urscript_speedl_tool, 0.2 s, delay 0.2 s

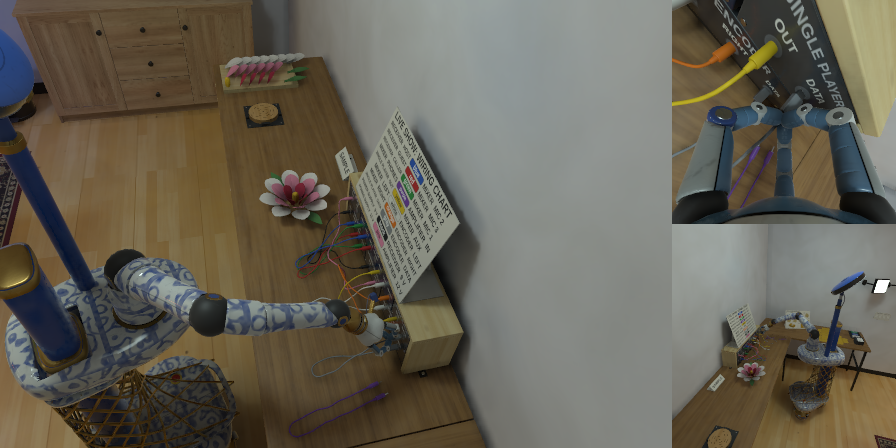R 228 1304 744, 67 73 14, 51 -32 -80, 0, tips 0 -10 133, 4 2 131, -8 5 134. Base. Camera 1430, 4 74 67, 100 -5 0

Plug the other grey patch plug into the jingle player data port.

speedl(in_tool([0.007, 0.002, 0.001, 0.00, 0.00, 0.00]), a=5)
rq_move(255)
set_thumb([0.000, -0.007, 0.008])
set_index([0.010, 0.005, 0.013])
set_middle([-0.008, 0.010, 0.013])
set_base([0.000, 0.000, 0.00])
